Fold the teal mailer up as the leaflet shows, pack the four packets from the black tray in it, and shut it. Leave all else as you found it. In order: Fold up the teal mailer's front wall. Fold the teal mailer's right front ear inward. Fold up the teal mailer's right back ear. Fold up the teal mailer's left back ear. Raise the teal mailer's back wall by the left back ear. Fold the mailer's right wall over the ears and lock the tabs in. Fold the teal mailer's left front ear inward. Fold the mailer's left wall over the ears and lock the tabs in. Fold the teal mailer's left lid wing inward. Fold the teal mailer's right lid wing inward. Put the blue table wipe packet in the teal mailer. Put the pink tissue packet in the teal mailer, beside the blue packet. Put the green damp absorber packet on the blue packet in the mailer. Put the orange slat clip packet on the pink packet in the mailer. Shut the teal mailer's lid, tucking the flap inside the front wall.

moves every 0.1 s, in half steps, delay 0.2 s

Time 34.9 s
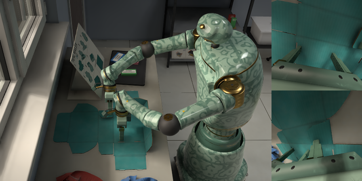C539 R475798570502591460495540591000e522743645 L492805542499600500495500600099e542737491

R568468500530500500534 L489436453499500501460
R570480491533500500540 L477448418497500500460
R568500476537498502528 L468462399496498498460
R561516469535498503500 L464470398494498500460
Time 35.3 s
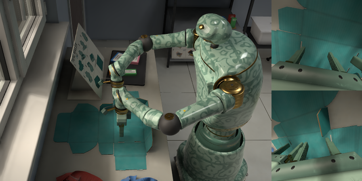C539 R486789570501597474495526597063e520734647 L491797538499600499496501600062e543733487

R547540471525500501500 L464490398494498500472
R531560480516500499500 L464512398494500500500
R513562491 L464528401494500500500
R504548496 L469536415496500501500
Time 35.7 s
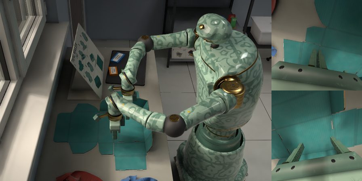C539 R498792564500600497495503600091e520730635 L484791517500600496494504600000e546730482

R503534500 L481546450496500501500
R503528500 L494556481
R501520501 L499550499
L499538501
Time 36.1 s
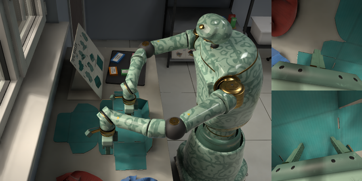C539 R499803563500600500495500600090e521736631 L477799500501600494495506600000e546734482

L499520501
hold
hold
L500504508
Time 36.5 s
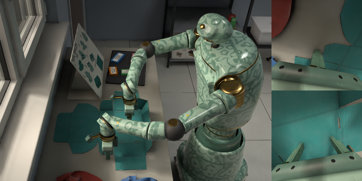C539 R499803563500600499495500600090e522736631 L477806500500600493495507600000e546738484

L499504517
L499502525
L499500525
L498500515
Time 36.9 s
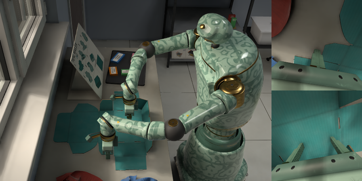C539 R499803563500600500495500600090e521736631 L477805501500600492494508600000e545738484

L498500510503502500500
hold
hold
L500500508
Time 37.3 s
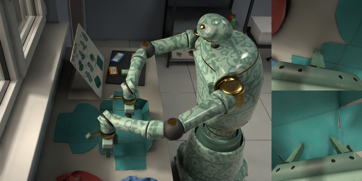C539 R499803563500600500495500600090e521736631 L477805503500600492495508600000e545738485

L500500506
L500498506
L498496507
L500492508
L500486508
L500480508
L499474511506500500500
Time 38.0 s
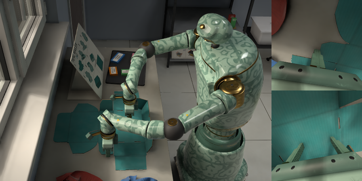C539 R499803563500600500495500600090e521736631 L477805503500600492495508600000e545737485

L499466517511500501500
L499462523516500499500
L498462534523502501500
L498468542528502501500
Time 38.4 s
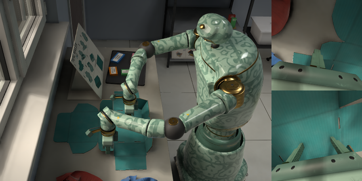C539 R499803563500600500495500600090e521736631 L477799504500600495495505600000e545735483

L498478551534502502500
L497492554537500502500
L496498552538500503500
L496502552537500502500
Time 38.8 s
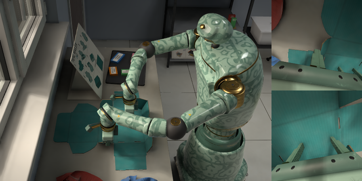C539 R499803563500600499495500600090e521736631 L477792511499599513495487599000e546734481

L494504559531502501500
L494510565523502501500
L496520564
L496528552506498500500
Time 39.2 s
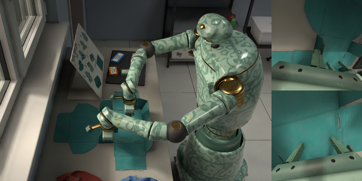C539 R499803563500600500495500600090e521736631 L477792521498594534495466594000e547738482

L497536541
L497536527e494512517
L498532515
L497520508497500500516
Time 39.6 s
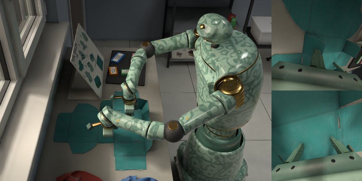C539 R499803563500600500495500600090e521736631 L476797534497591542495458591000e545742486

L498486504489500499500
L494448500479500498528
L489430488472500499500
L483436478469500499534
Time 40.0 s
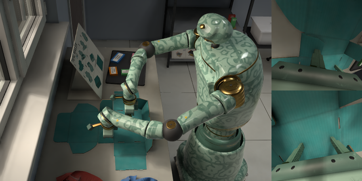C539 R499803563500600500495500600090e521736631 L476800536498592539495461592000e544742488

L478452464468500497500
L477468454468500497496
L481494452472500496500
L487516455476500497496
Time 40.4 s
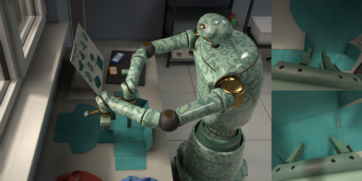C539 R499803563500600500495500600090e522736631 L473787532498598519495481598034e540731492

L492534467483500499500
L497542481490500501496
L496542493
L496540501500500497496
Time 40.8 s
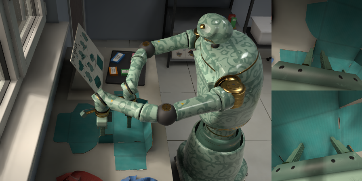C539 R499803563500600500495500600090e522736631 L470787524500600503495497600024e538729497

hold
L497538508504500499496
hold
L495538510506500500496
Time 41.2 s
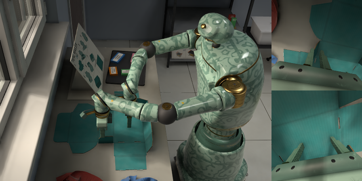C539 R499803563499600499495500600090e522736630 L470788521500600498495502600020e538729498

hold
L495540510506500500496
hold
L497540508506500500496
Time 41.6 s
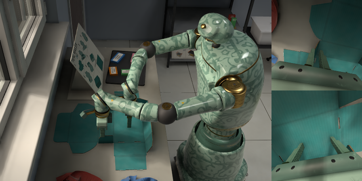C539 R499803563499600499495500600090e522736631 L470788521500600498495502600016e537729498

hold
L497542506506500500497
L496542504
L496542501503500500497
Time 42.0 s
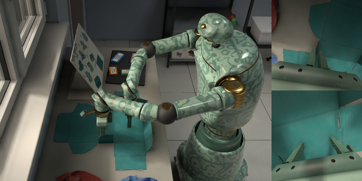C539 R499803563499600499495501600090e522736631 L470788522500600498495502600010e537729498

hold
hold
L497542500
L508536503501500504500
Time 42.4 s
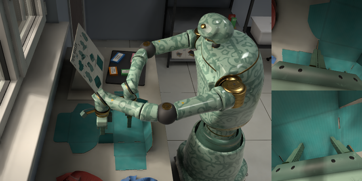C539 R499803563499600499495501600090e522736630 L470787522500600499495501600000e537729498

L524528505499500511500
L542522505501500518500
L558518504500500521500e549504412
L565520503500502524500
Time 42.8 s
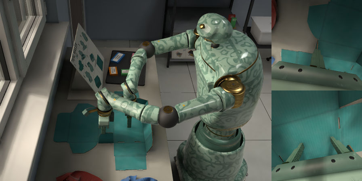C539 R499803563500600499495501600090e522736631 L471787523495600499495501600000e539729493

L566528505500502524500
L566532505500500521500
L561538504501500516500
L555548504501500510500
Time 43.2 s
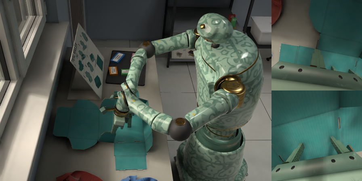C539 R499803563500600499495501600090e522736631 L483786523472596498495501600000e550729476

L549560504
L537560502502500496500
L531550501502500493500
L522546504502500490500
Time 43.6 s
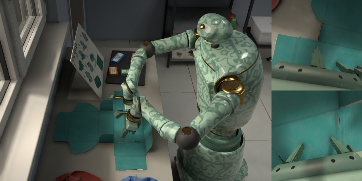C539 R500803563500600499495500600090e522736631 L494795524465594498495500600000e557733468

L513544502502500490500
L508538500500500492500
L504532499
L503526500
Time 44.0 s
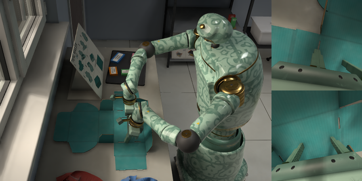C539 R500803563500600500495500600090e522736631 L498804524471596499495500600000e558737468

hold
hold
L500496500500500492500
L496468498502500487540
L482440495501500483540
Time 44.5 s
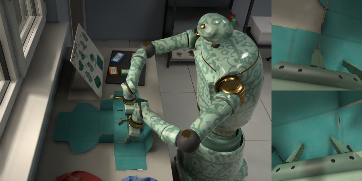C539 R500803563500600499495500600090e522736631 L498804524471596498495500600000e558738469

L472432493501500480540
L452438492501502477514
L438450489501500477500
L428470490501500480500
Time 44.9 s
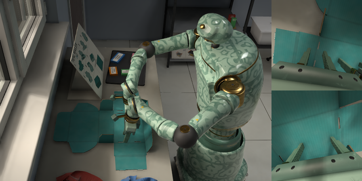C539 R500803563500600500495500600090e522736631 L496794524482598499495500600040e554732471

L421488491501500486500
L423506492502500490500
L430516494500500494496
L446528497499500496500
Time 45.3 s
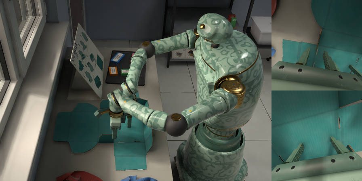C539 R500803563500600500495500600090e522736631 L482787522496600500495500600044e545727483

L464532503499500499496
L482524501499500501496
L492512500500500503495
hold
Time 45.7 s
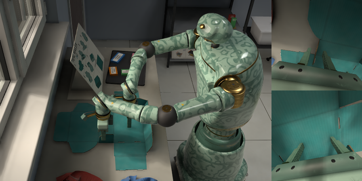C539 R500803563500600500495500600090e522736631 L471791522501600500495500600039e538730497

L499504499499500501496
hold
L499502499500500500496
hold
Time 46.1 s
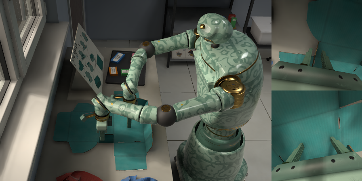C539 R500803563500600500495500600090e522736631 L470793522500600500495500600030e538731497

L499502499500500500496
hold
L500502500500500500496
hold
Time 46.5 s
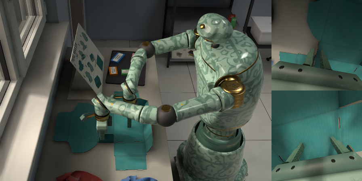C539 R500803563500600500495500600090e522736631 L470793521499600500495500600022e538731497

L500502500500500500496
hold
L499502499500500500496
hold
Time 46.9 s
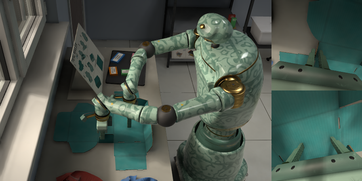C539 R500803563500600500495500600090e522736631 L470793521499600500495500600013e538731497

L497502500500500497497
hold
L499502499500500500497
hold
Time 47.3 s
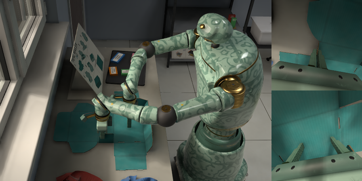C539 R500803563500600500495500600090e522736631 L470793521499600500495500600005e538731497

hold
hold
L510494499497500506500
L524486505497500511505
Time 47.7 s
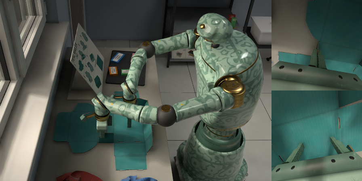C539 R500803563500600499494500600090e522736631 L470793522500600501495499600002e538731497

L541482506496500517500
L551486505498500521500
L558494504499502523505e548490422
Re500504497 L564502504499502523500
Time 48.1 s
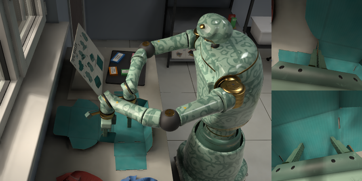C539 R500803563500600499494501600090e522736631 L473790523490600499494500600003e542730488

L565516506499502520500
L562526506499502517500
L558538504500502508500
L549546504500500503500
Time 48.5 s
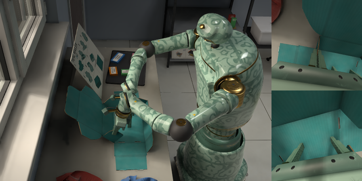C539 R500803563500600499494501600090e521735631 L485788523470595498495501600003e552729473

L541556503502500496500
L531560501500500492500
L523562501501500489500
L514556501502500487500
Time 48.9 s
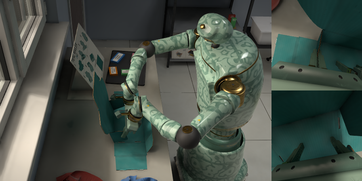C539 R500803563500600499494501600090e521735630 L494793524465593498495500600003e558732468

L507550499502500490500
L504542499
L500530500500500494500
hold
